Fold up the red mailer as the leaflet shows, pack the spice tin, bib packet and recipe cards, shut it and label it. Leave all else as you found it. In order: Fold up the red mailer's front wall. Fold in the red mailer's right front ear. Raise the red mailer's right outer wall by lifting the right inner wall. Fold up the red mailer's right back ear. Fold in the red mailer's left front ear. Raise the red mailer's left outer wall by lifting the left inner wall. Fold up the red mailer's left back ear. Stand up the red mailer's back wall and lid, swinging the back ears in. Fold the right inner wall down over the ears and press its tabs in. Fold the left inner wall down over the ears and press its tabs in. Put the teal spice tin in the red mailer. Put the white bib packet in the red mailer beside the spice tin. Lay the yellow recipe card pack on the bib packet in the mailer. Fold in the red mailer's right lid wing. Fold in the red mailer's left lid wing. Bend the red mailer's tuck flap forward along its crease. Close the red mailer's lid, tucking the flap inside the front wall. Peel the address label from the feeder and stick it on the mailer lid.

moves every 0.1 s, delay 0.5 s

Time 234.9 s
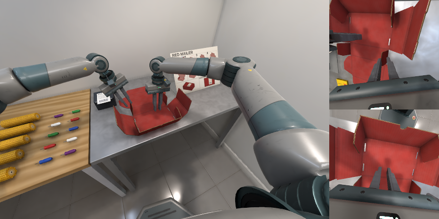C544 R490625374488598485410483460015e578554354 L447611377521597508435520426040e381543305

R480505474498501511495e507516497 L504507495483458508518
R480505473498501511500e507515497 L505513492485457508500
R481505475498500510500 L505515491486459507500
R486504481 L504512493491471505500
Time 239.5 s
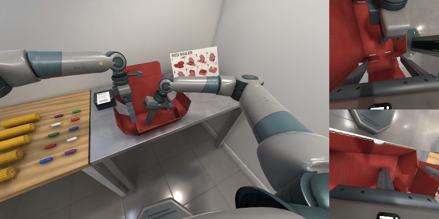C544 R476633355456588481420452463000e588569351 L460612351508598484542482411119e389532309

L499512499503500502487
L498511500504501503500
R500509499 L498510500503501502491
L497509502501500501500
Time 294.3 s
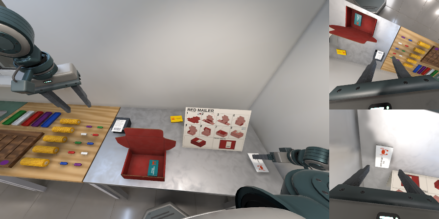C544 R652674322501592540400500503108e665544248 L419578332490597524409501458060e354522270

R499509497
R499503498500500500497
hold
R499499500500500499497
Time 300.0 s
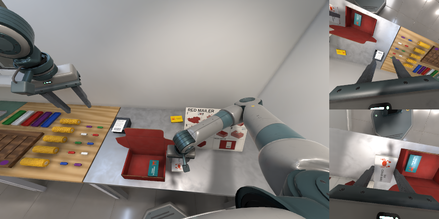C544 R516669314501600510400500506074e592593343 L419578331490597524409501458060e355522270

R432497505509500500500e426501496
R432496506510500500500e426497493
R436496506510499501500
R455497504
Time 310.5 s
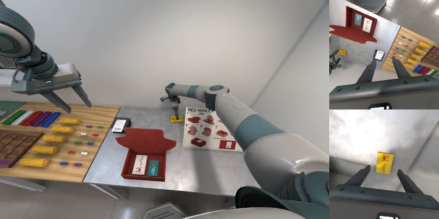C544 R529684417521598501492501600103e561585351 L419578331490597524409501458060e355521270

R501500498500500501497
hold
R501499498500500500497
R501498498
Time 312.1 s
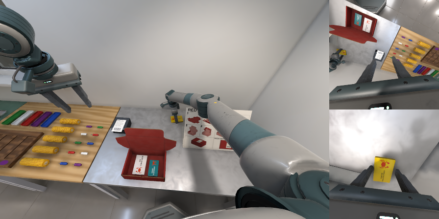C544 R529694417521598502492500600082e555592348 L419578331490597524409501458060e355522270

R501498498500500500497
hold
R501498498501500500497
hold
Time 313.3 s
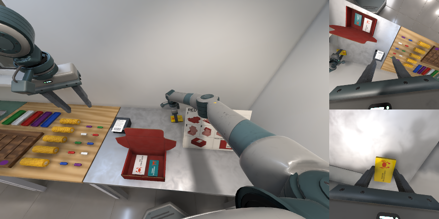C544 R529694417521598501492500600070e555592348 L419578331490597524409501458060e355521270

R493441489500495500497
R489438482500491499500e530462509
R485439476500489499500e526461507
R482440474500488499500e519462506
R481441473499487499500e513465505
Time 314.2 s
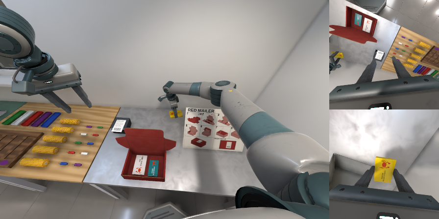C544 R523667410521598505480499598070e570573353 L419578331490597524409501458060e355522270

R491449458500487499500
R495452454500487499500
R497455451499487499500
R496456450499488499500e511476497
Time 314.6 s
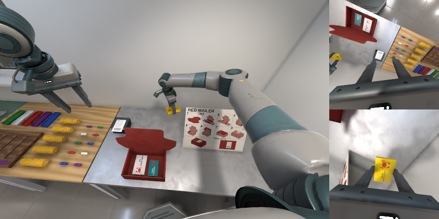C544 R517648401521598508465499594070e576561354 L419578331490597524409501458060e355521269

R494457449499487499500e507473497
R491458449499487499500
R488460448500487499500
R484465446500487499500
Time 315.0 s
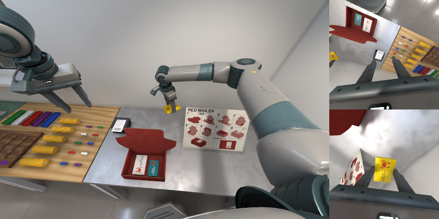C544 R514631386520597512451499587070e582552353 L419578331490597524409501458060e355522270

R481471444500487499500
R478482442499487499500
R476492440499487499500
R475500439499487500500e462495504
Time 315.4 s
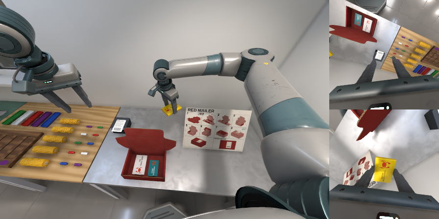C544 R511617369518597515438499578070e583542352 L419578331490597524409501458060e355522270

R475505439500487500500
R475506439500487500500
R475507439500487500500
R475508439499487500500
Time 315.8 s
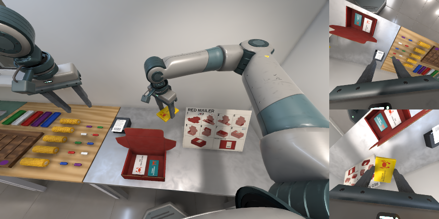C544 R504610350517597519426500568070e576537353 L419578331490597524409501458060e355522270

R474511441500487500500
R472521451500486499500
R470534464500485499500
R471546482500485500500
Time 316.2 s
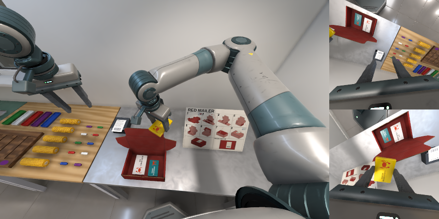C544 R495612329514597522417499555070e560536354 L419578331490597524409501458060e355522270

R473553497500486500500
R474556507500487501500
R474558510500487500500e488539498
R474558510500487501500e488536496
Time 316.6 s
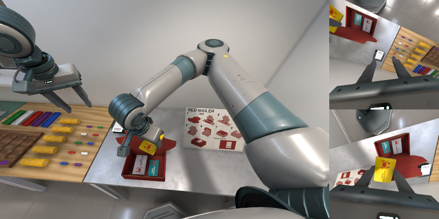C544 R485619312511596524409500541070e539540353 L419578332490597524409501458060e356522270

R473558510501487501500
R473557510501487501500
R475554510501488501500
R483538508501492501500
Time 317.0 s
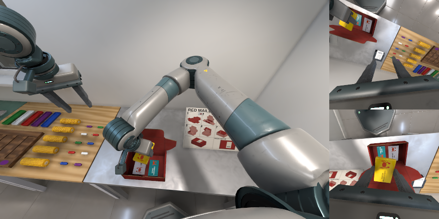C544 R475638313507596526403501525070e531554352 L420578332490597524409501458060e356522270

hold
hold
R501500500500499500500
hold
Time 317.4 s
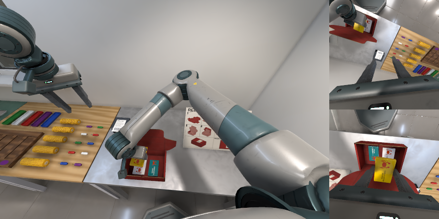C544 R466658316503596527401501510070e526567349 L420578331490597524409501458060e356522270

hold
hold
hold
hold
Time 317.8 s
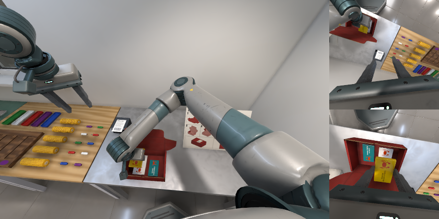C544 R463663317502596528400500507070e525570348 L420578331490597524409501458060e356522270

R503498499
L503499498
hold
hold
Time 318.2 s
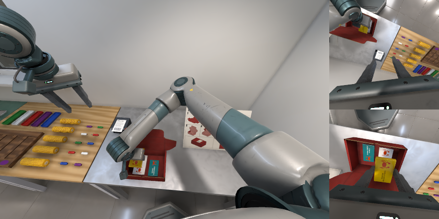C544 R463663317502596527400501506070e525570348 L420578332490597524409501458060e356522270

hold
R502522501496500501500e507513500
R502543502493500501500e513528499
R503558502e511540495
R501556501e504538492 L502498500
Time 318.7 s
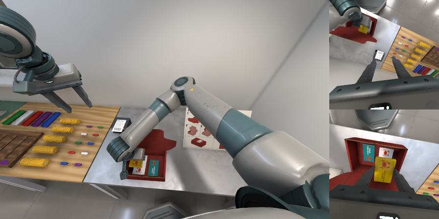C544 R464663317502596527400500506070e525570349 L420578331490597524409501458060e356522270

R502546499499500500500e501531492
R501533499e499522493
R501519499
R501510499500500501512
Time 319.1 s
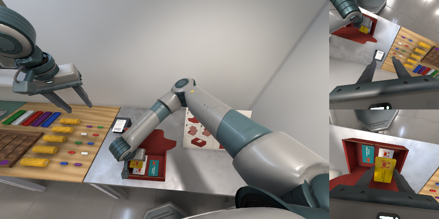C544 R464672318502597523400500506070e528577348 L420578331490597524409501458060e356522270

R501504499
hold
hold
R501497499
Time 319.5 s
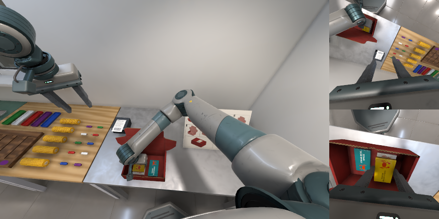C544 R464688318502598521400501506070e527586345 L420578331490597524409501458060e356521270

R501487499
R501474499500500500503
R501459500e501471509
R501448500
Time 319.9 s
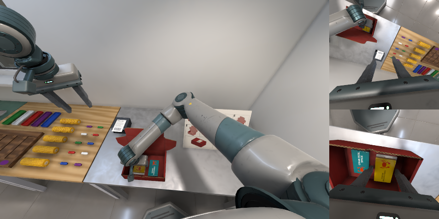C544 R464690318501598521400500506082e528588345 L420578331490597524409501458060e356522270

R501442500 L502499499
R502443499
R502459499
hold
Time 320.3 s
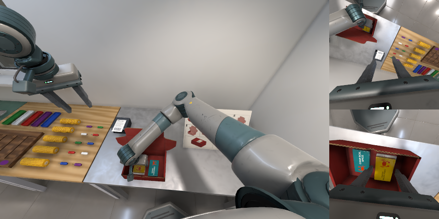C544 R464685318501598521400500506085e528583347 L420578331490597524409501458060e356522270

hold
R501499499
hold
hold
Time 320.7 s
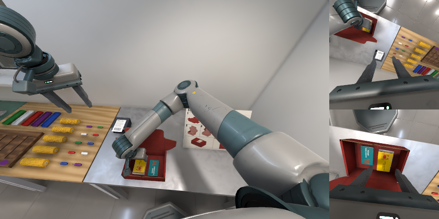C544 R464665318501598521400500506085e529571350 L420578331490597524409501458060e356522270

hold
R501477499499494500500e502480503 L514490512498490498500
R501454499499488500497e507463506 L527482526495479497497
R500436499498484500500e510450507 L537475538493472495500
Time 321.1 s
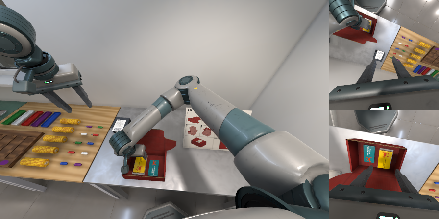C544 R464663318501598521400500506085e529570350 L420578331490597524409501458060e356522270

R502434499498483500500e512449505 L541474541492470495500e531485534
R501433499497482500500e514450503 L541475540493469495500e551483545
R501433498497482500497 L539474539493469495497e554484542
R504433501497482500500 L539473539494469495500
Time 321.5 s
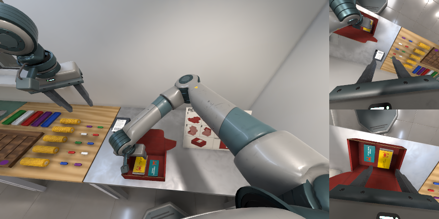C544 R464656318500598520400500500082e530564351 L423576335490597520414502449057e361519276

R512437507498481499500 L540474540496469493500
R524445517498481499500 L541474541497470492500
R534453526498481498497 L542474542497470492496
R542461532498482498500 L542474542497470492500
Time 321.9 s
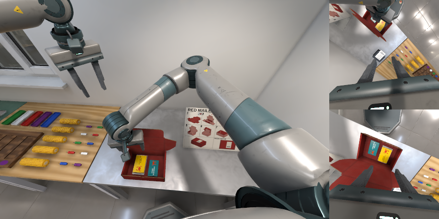C544 R463633318496598517402500479079e534547352 L436567349491599507438500421054e377512291

R545464534498483498500 L541475540498471492500
R545466535498483498500 L528482527499479494500
R545466534499483498496 L514490513
R543466534499482498500e559491491
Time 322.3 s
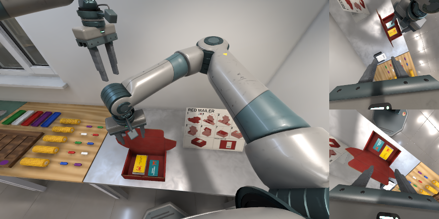C544 R470613323494599513409500458076e548534353 L450558364499600498471498404050e396508302

R543465533499482498500
R543466534499482497500 L498499497
R544466535499483497497
R545467535498483497500
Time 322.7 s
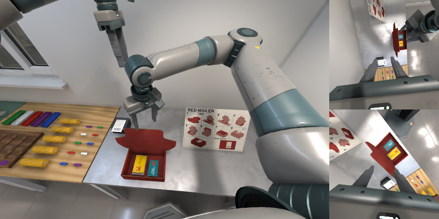C545 R484601335493599509420500440072e570530351 L460552374507600496498496400050e409506307

R544466535498482498500
R544465535499482498500
R544465534499482498497
R544465534499482498500e521495489
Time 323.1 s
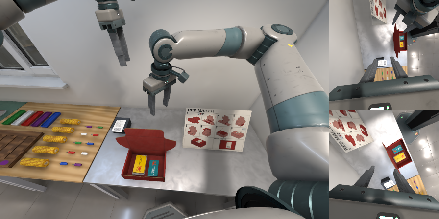C544 R500590347494600506435501424069e589527348 L460552374507600497498497400050e409507308

R544466534499482497500e517494490
R544466534499483497500e514487489
R543466534499483497496e511481488
R544465535499483498500e507474487
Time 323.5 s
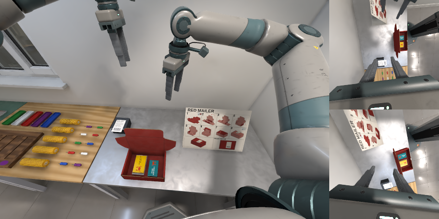C545 R515578360494600502453499412066e601527343 L460552374507600497498497400050e409507308

R543465534499482498500e504471486
R544465534499482498500e499468487
R541467532500483498500e495468488
R529476522500488498500e493476492
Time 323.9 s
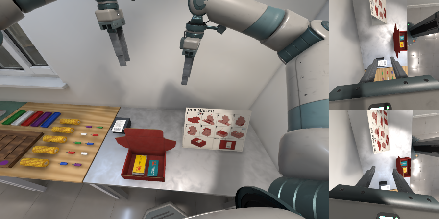C544 R531567372497600499472498404062e607523338 L460552374507600497498497400050e409507308

R514487511
hold
hold
hold
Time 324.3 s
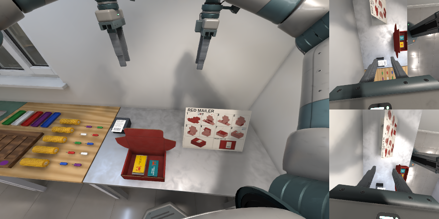C544 R546555385498600496493496400062e609513333 L460552374507600497498497400050e409507308

hold
hold
R498499497 L498499497
R497499497 L497499497
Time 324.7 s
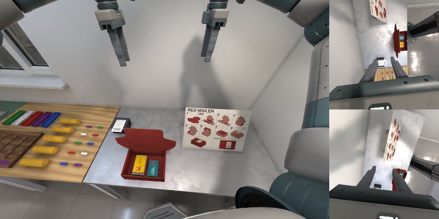C544 R550552388500600496498496400062e608509332 L460552374507600497498497400050e409507308

hold
R497499497
hold
hold
hold
